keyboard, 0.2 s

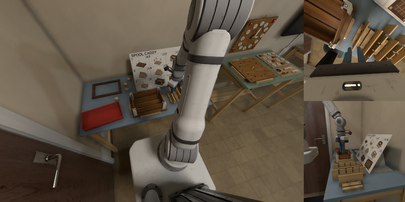R 150 602 498, 0 100 0, 66 0 75, 17. Base. Camera 738, 0 83 56, 100 0 0

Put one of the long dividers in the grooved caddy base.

> d22 f1 w13 e8
